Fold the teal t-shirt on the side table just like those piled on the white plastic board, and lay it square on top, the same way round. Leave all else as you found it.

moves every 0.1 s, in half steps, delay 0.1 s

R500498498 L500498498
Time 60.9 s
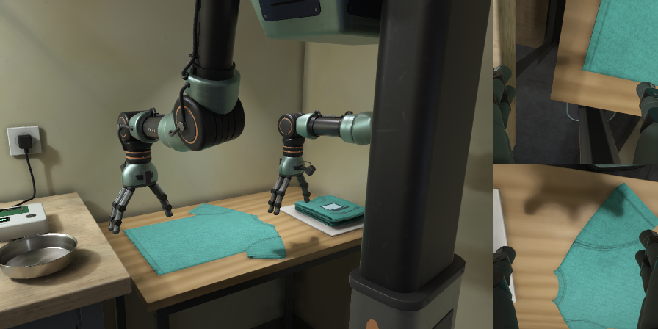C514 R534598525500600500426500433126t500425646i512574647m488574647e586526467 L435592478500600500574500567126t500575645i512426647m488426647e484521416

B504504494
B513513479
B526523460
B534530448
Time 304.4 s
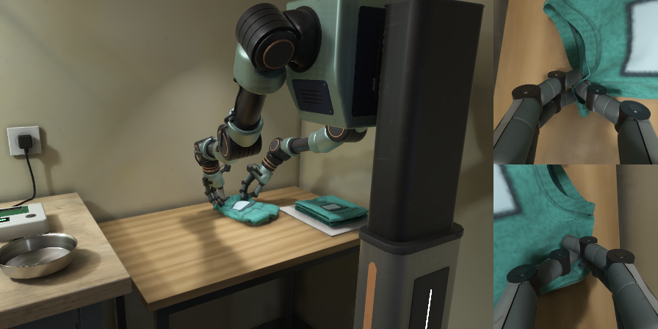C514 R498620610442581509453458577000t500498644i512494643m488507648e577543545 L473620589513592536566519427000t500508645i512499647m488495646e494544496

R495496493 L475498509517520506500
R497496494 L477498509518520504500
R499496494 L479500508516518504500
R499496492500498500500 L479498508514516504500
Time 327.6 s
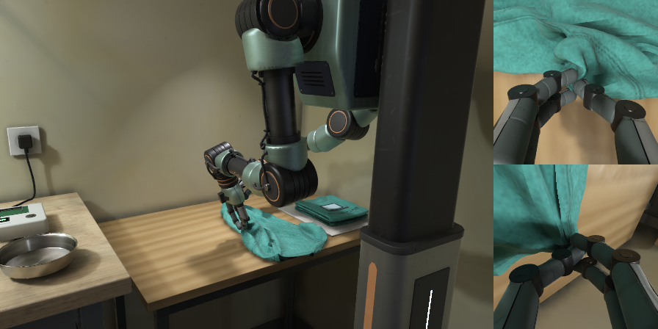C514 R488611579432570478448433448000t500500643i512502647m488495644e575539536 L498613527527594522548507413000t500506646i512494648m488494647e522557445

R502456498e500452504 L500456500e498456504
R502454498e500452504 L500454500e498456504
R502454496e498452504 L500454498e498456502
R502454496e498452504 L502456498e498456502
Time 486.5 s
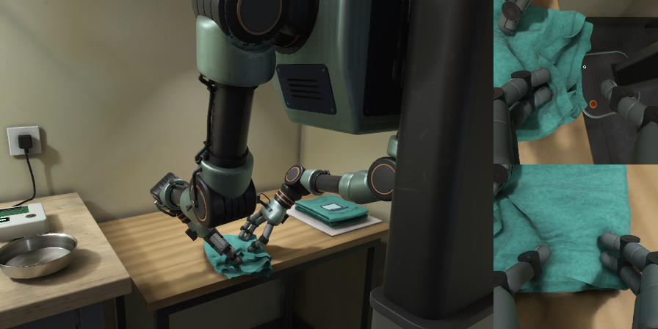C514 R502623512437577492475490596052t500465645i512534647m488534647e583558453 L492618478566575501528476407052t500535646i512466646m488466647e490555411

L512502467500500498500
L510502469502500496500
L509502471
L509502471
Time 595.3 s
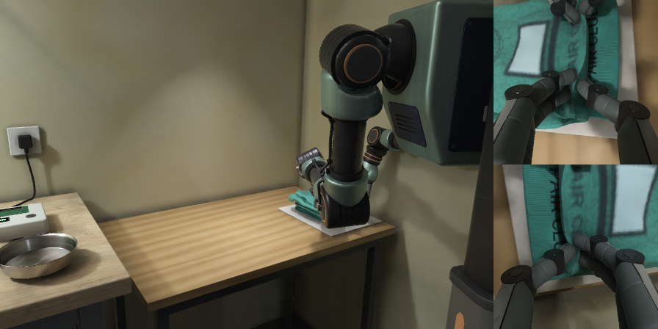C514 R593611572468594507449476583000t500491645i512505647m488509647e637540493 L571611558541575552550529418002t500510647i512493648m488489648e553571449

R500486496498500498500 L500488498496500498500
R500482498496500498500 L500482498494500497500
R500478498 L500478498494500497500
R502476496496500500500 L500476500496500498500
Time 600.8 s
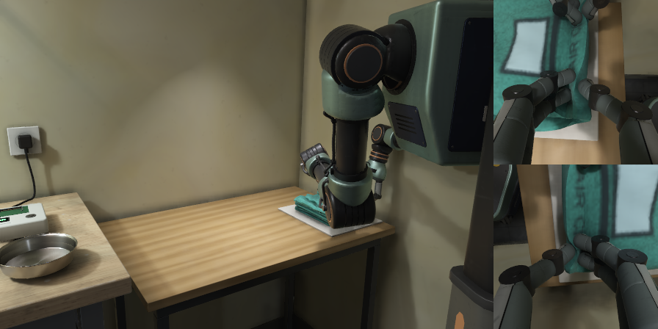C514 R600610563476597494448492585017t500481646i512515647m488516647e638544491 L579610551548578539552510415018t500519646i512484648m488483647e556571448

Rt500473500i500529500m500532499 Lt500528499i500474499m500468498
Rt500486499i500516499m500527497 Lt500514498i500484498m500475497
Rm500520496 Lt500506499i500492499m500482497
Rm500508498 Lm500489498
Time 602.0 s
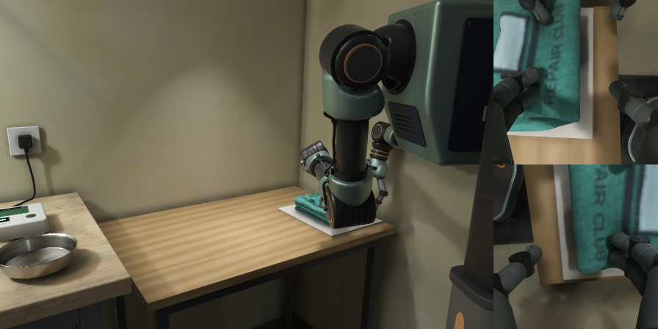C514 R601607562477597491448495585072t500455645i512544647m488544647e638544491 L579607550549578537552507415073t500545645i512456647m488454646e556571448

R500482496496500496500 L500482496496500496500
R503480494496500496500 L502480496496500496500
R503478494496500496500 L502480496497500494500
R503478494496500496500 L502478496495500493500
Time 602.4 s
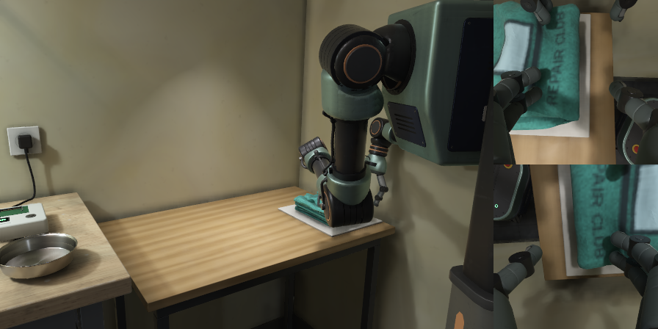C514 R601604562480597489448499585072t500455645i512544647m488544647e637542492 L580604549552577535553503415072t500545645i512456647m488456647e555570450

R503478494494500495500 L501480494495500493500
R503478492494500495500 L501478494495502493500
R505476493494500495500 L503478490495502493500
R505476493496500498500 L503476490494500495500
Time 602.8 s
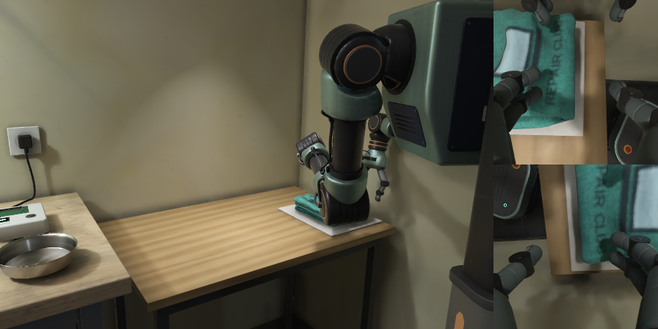C514 R602600561483597485448504585072t500455645i512544647m488544647e636540493 L580599548556576532552498415072t500545645i512456647m488456647e553570451

R507478493496500498500 L503478488494500495500
R507480491494500495500 L503478488496500496500
R509478491 L503482488496500496500
R507478491496500496500 L503482488496500496500
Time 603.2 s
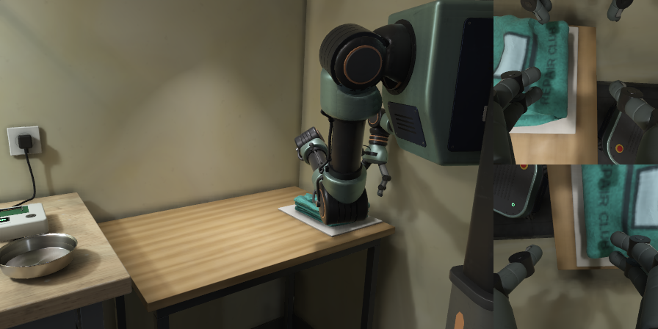C514 R603595560486597482448508585072t500455645i512544647m488544647e636539493 L580596546559575530552493415072t500545645i512456647m488456647e553570451

R507482491496500498500 L501482488496500496500
R507482491496500498500 L501484488496500496500
R509484493496500498500 L501486488496500496500
R505486493 L503486490496500496500
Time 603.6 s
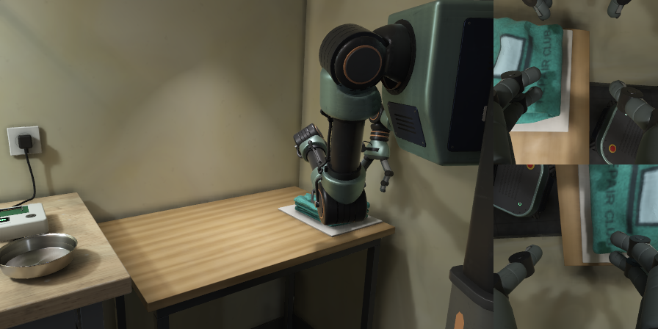C514 R605592558487597480448511585072t500455645i512544647m488544647e636539494 L581592544561574528552489415072t500545645i512456647m488456647e552570451

R505490494498500498500 L503490494
R503494494 L502494496
hold
hold
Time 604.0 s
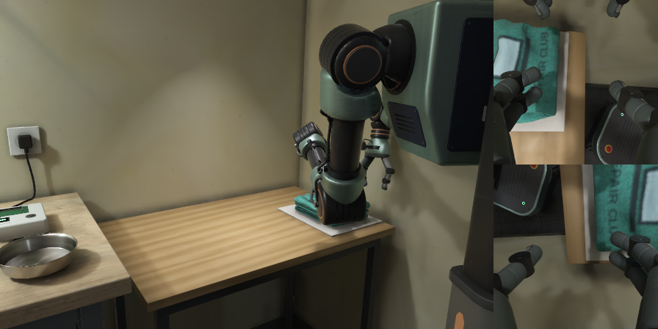C514 R605591558488597479448512585072t500455645i512544647m488544647e635539494 L581591543562574527552488415072t500545645i512456647m488456647e552570451

L500498498
B503501500
B511505500
B523511500
B536517500
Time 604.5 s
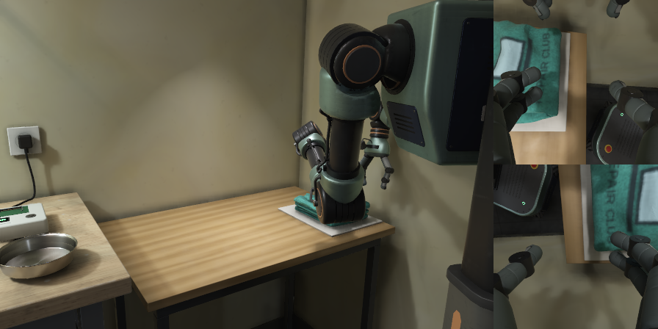C514 R604591559488597480448512585072t500455645i512544647m488544647e635539495 L580591545562574527552488415072t500545645i512456647m488456647e551570453

B546522500
B553525501
B558527501
B560528501
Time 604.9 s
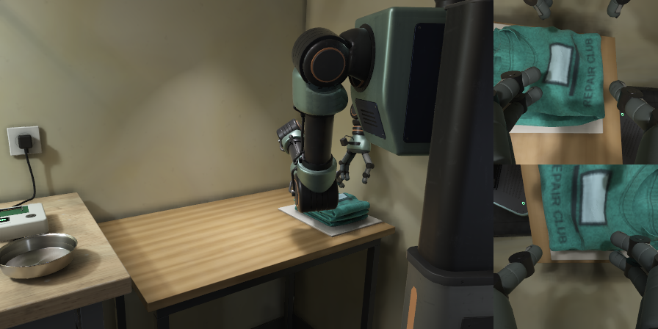C514 R591591582488597479448512585072t500455645i512544647m488544647e621539518 L567591568562574527552488415072t500545645i512456647m488456647e537570476

B557526500
B554525500
B547522500
B536517500
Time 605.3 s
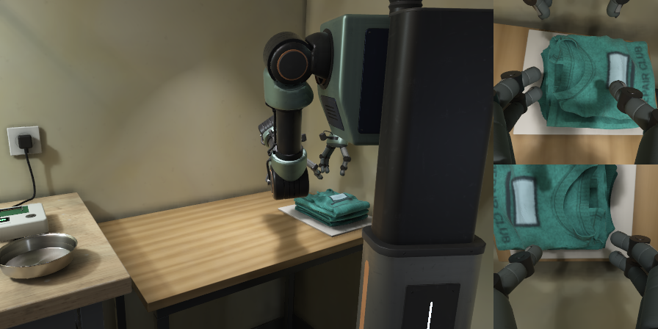C514 R579592604489597479448512585072t500455645i512544647m488544647e609539539 L555592589562574527552487415072t500545645i512456647m488456647e526570496

B526512500
B512506500
hold
hold
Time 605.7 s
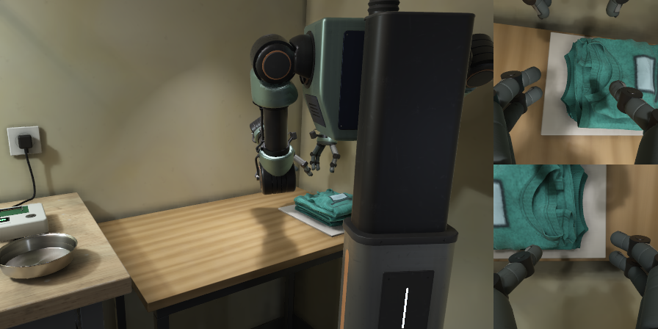C514 R574592610489597479448512585072t500455645i512544647m488544647e605540545 L550592596562574527552487415072t500545645i512456647m488456647e522570503

hold
hold
hold
hold
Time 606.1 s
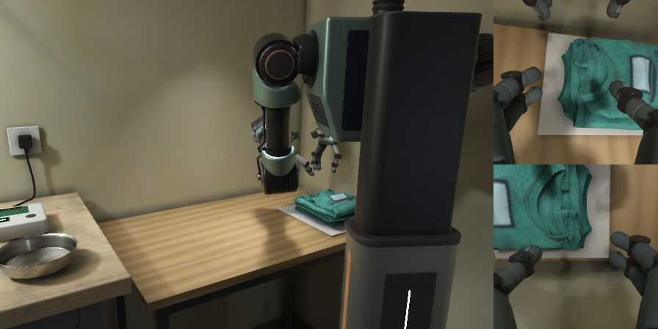C514 R575591609488597479448512585072t500455645i512544647m488544647e606539545 L551591595562574527552488415072t500545645i512456647m488456647e522570503

hold
hold
hold
hold
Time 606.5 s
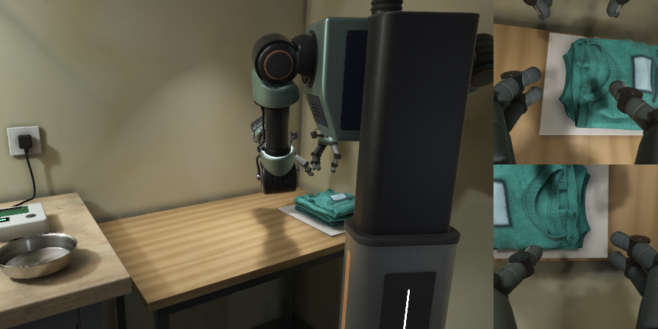C514 R575591609488597479448512585072t500455645i512544647m488544647e605539545 L551591595562574527552488415072t500545645i512456647m488456647e522570503

R503504494 L500504496
R503510492498500500500 L503512492
R506516487 L504518486
R506516487498500498500 L504518484
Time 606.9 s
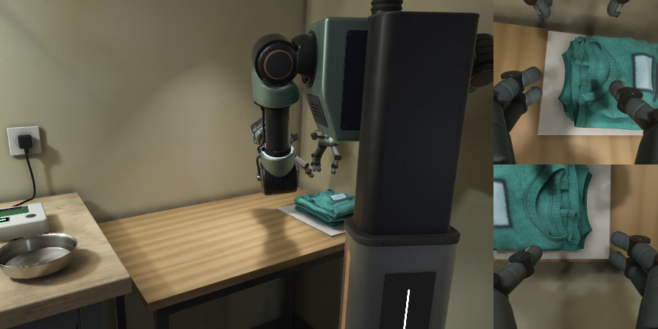C514 R575593609489597478448513585072t500455645i512544647m488544647e606540545 L551593594562574527552488415072t500545645i512456647m488456647e522570502

R506520485498500498500 L504520484
R504520486498500498500 L504524484
R506526485496500498500 L504528484
R506528485 L504528484
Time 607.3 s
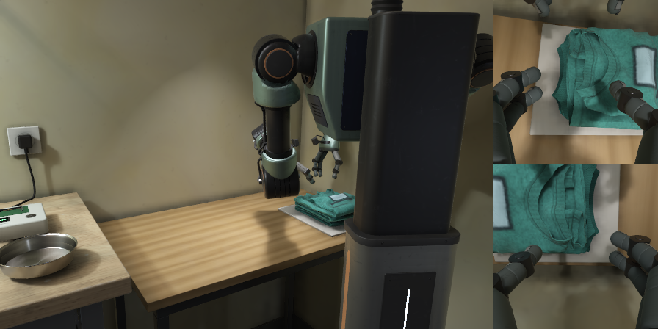C514 R576598606490597476449515584072t500455645i512544647m488544647e606542543 L552599591562574527552488415072t500545645i512456647m488456647e523572497

R506528485498500500500 L504528486
R506530487498500500500 L504528486
R505530489 L505528491
R503530488 L505528493
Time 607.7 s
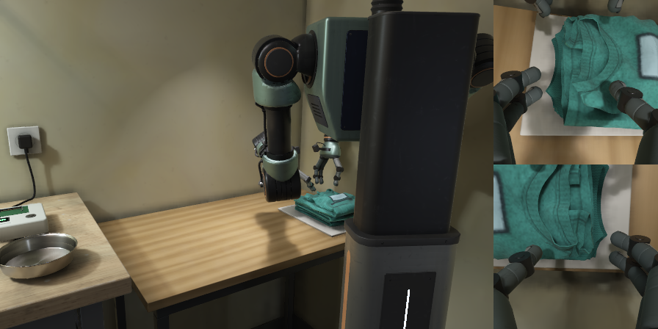C514 R577604604491596475449517584072t500455645i512544647m488544647e606544542 L553604589562574527552488415072t500545645i512456647m488456647e523573494

R503528490 L503526494
R503526492 L503524494
R503524492 L502522496
R503518494 L502518496
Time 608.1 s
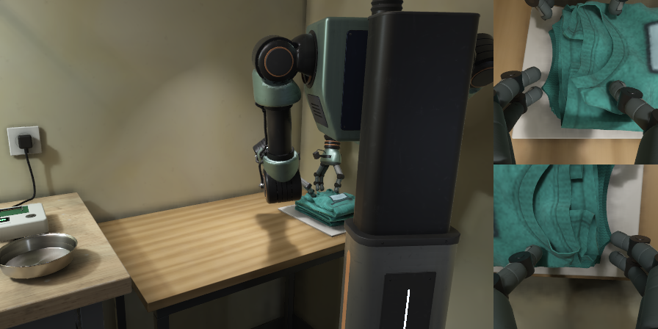C514 R578610602491596475449517584072t500455645i512544647m488544647e607545541 L553610588562574527552488415072t500545645i512456647m488456647e524573493

R500510498 L500508500
R496502504 L496500504
R493496505502500500500 L493498505
R493494507 L493498505
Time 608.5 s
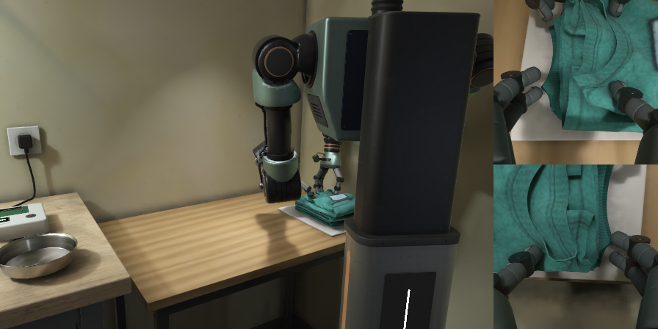C514 R577612603491596475449517584072t500455645i512544647m488544647e607544542 L553612589562574527552488415072t500545645i512456647m488456647e523573493

R493496507504500502500 L493498507502500500500
R493496507504500502500 L493496507
R491496507504500502500 L493496509
R491496509504500502500 L493496509
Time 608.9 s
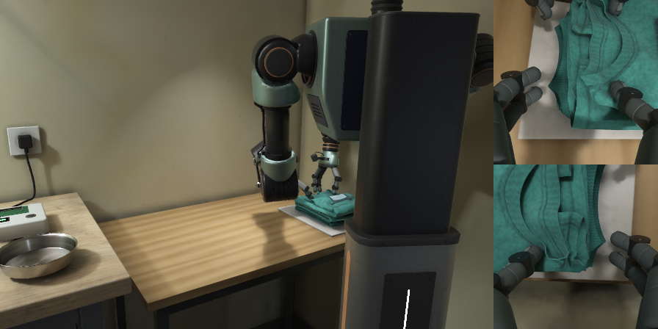C514 R576612605490597477448515584072t500455645i512544647m488544647e607543543 L551612590562574528552488415072t500545645i512456647m488456647e522573494

R491496509 L493498509
R493496507504500502500 L493500507502500502500
R493496507 L493498507
R493498505 L493498505
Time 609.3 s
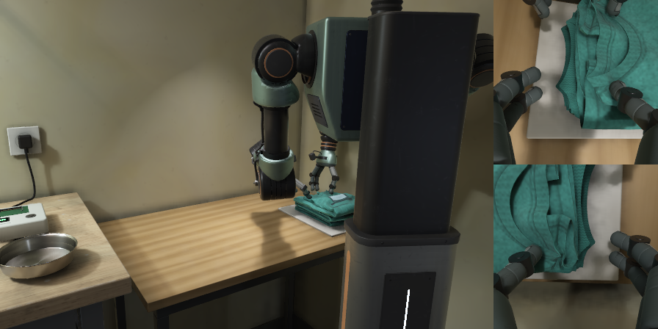C514 R574612607488597479448512585072t500455645i512544647m488544647e607540545 L550612592561574528552489415072t500545645i512456647m488456647e520572496

R495496506502500500500 L495498506
R496496504 L496498504
R498496500502500502500
L500498500
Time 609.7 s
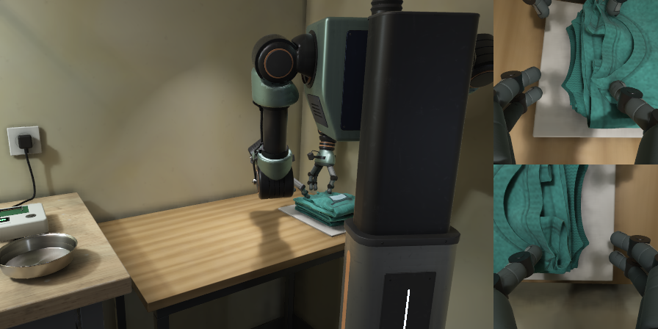C514 R572611609488597480448511585072t500455645i512544647m488544647e606538547 L548612594561574528552490415072t500545645i512456647m488456647e519572497

R502498496
hold
hold
R500500496502500500500 L502500498
R500502496504500500500 L502502496502500500500
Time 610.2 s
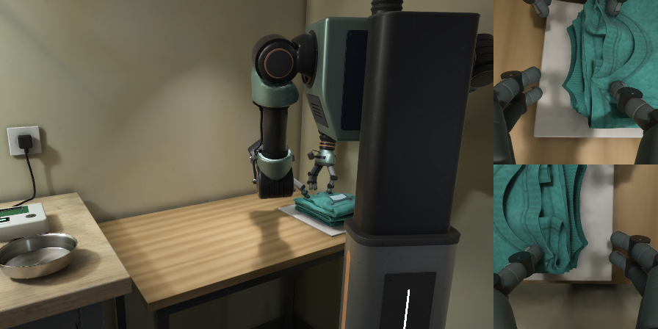C514 R572611609487597480448510585072t500455645i512544647m488544647e606538546 L548612594561574528552490415072t500545645i512456647m488456647e519572498

R500502496506500503500 L500504496
R502500496 L500504498502500502500
L500502498502500502500
R502500498
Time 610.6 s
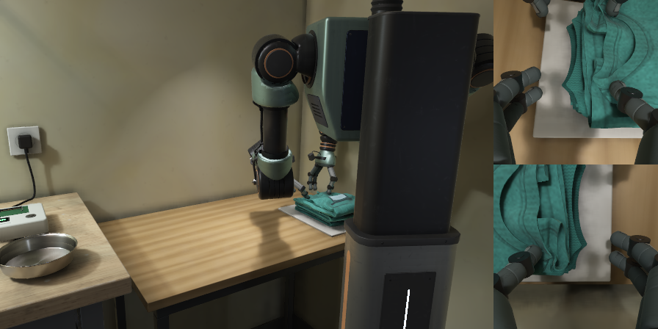C514 R572612608486598483448507585072t500455645i512544647m488544647e606541544 L549613594560574529552491415072t500545645i512456647m488456647e519572497

L500500498
hold
Lt500501500
R500498500502500502500 L500500500
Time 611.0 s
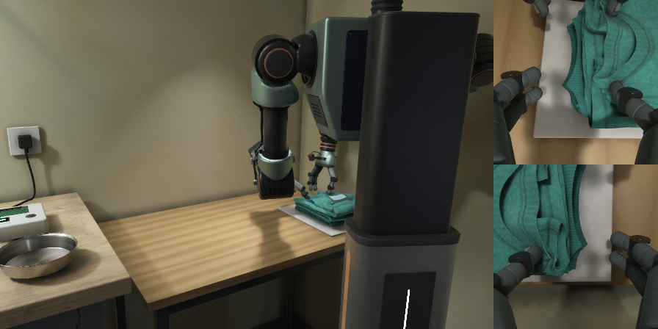C514 R573612608486598483448508585073t500455645i512544647m488544647e606541544 L549613594560574529552491415072t500545645i512456647m488456647e519572497

R498496502504500502500t500501500 L498500502
R496498504 L498498504502500500500
R496498504504500502500 L497498506
R495496506 L497498506504500502500t500499501
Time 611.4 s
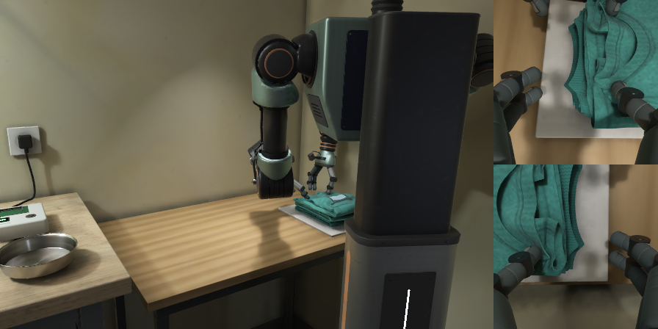C514 R572612609485598484448506585073t500454645i512544647m488544647e606541544 L548613594560574530552491415074t500547645i512456647m488456647e519572498

R495496506504500502500 L495498506t500498501
R495496507504500502500 L495498506
R495498506504500502500 L495498507t500497500
R495496507504500502500 L497498508502500502500t500497500
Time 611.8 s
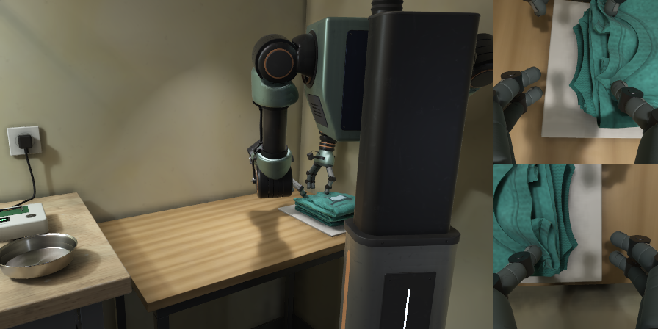C514 R571612611483598487448503585073t500455645i512544647m488544647e606540545 L547613596560574530552493415074t500547646i512456647m488456647e518572499

R496496504504500502500 L497498508504500502500
R496496504 L498498504t500497500
R498498502504500500500 L498498502
hold
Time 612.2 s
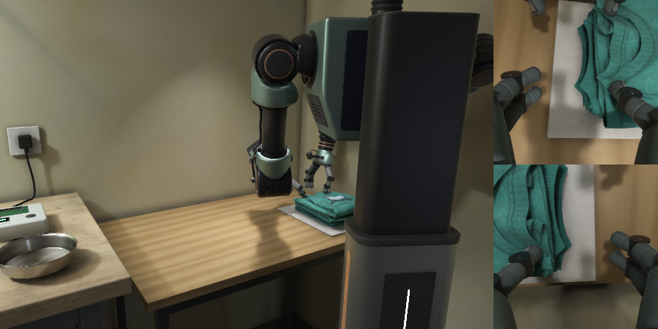C514 R569611613482598489448500585073t500455645i512544647m488544647e606539545 L546613597559574531552494415072t500545646i512456647m488456647e518571499

R500498498 Lt500498499
Rt500502501
hold
Rt500502500
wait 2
R500490498498500500500 L500490500
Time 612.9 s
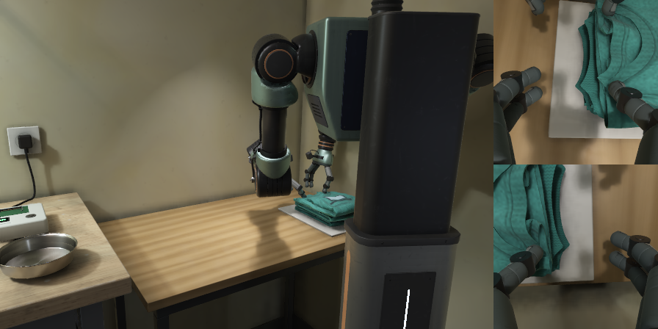C514 R569611613482598489448500585071t500456646i512544647m488544647e606540545 L546613597559574531552494415071t500544645i512456647m488456647e518571499

R502482498t500500499 L500480500t500500501
R502474498498500500500t500499500 L500470500
R502472496 L500468498t500501500
R500468498498500498500 L500464498
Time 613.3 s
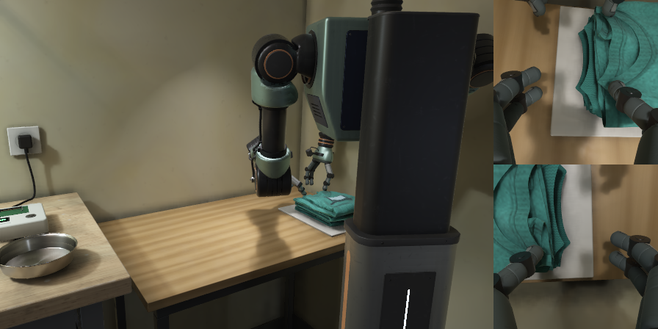C514 R569608613483598488448501585071t500456645i512544647m488544647e606539545 L546609598559574531552495415071t500544646i512456647m488456647e518571500

R502466498496500498500 L500464498
R502462498496500498500 L500462498
R504462496 L502460498
R505462494498500498500 L502458496498500498500
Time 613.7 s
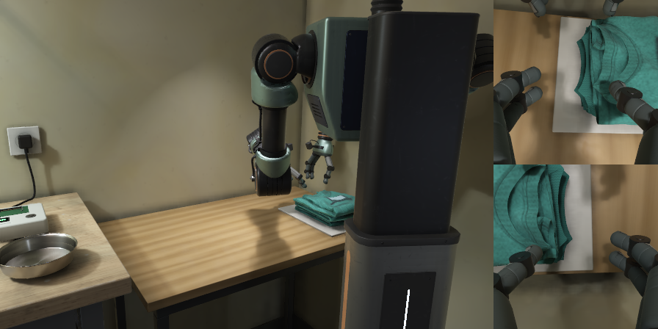C514 R570600613484598486448504585072t500455646i512544647m488544647e605538546 L546600598559574532552495415072t500545645i512456647m488456647e518571501

R505460494 L502458496
R505458494496500500500 L500460496
R505460494 L501460494498500500500
R506462497498500498500 L501464492
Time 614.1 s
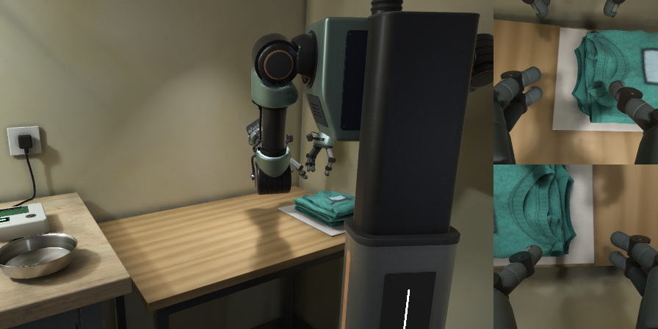C514 R571592613485598484448506585072t500455646i512544647m488544647e605537546 L546592597560574531552493415072t500545645i512456647m488456647e518570502

R507464495498500498500 L503464494
R505466494 L503468494
R505468494498500500500 L503468494498500498500
R505472494 L501474494
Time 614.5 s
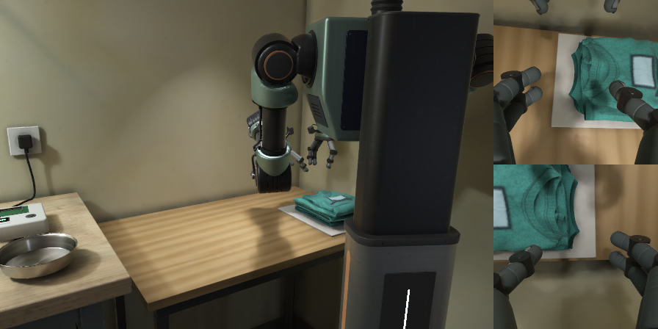C514 R571587612486598483448507585072t500455646i512544647m488544647e604537546 L546587596560574530552492415072t500545645i512456647m488456647e518570503

R504476496498500498500 L500478496
R504484496 L500486496
hold
hold
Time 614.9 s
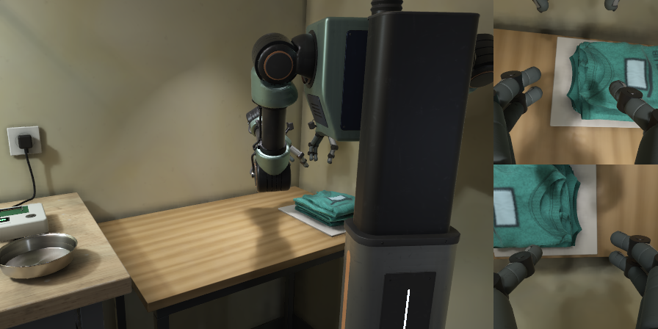C514 R572583612487598482448509585072t500455646i512544647m488544647e604536547 L546583596560574530552491415072t500545645i512456647m488456647e518570505

hold
B497499500
B490495500
R500498496 B478490500
B466484500
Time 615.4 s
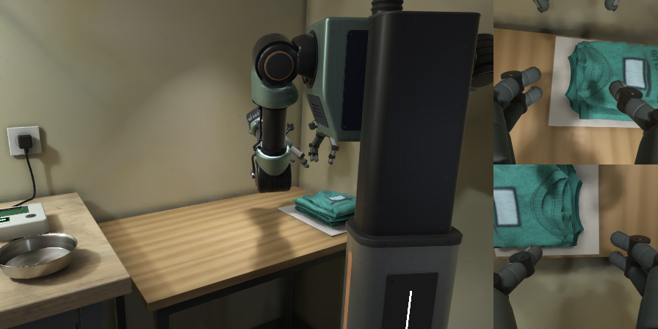C514 R574584609487598482448509585072t500455646i512544647m488544647e606536543 L548584593561574529552491415072t500545645i512456647m488456647e520570501

B455479500
B447475500
B442473500
B439472500
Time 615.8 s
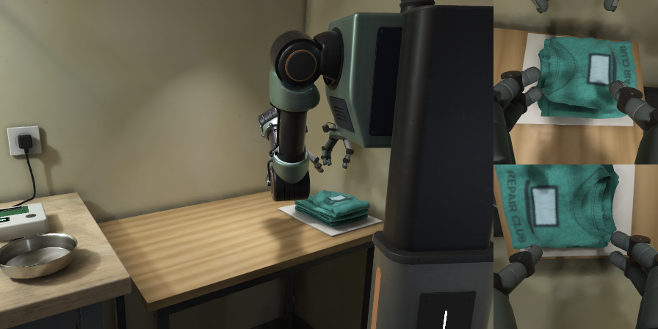C514 R585583588487598482448509585072t500455646i512544647m488544647e617536523 L560583572560574530552491415072t500545645i512456647m488456647e531570481

B440472500
B442473500
B447475500
B454479500
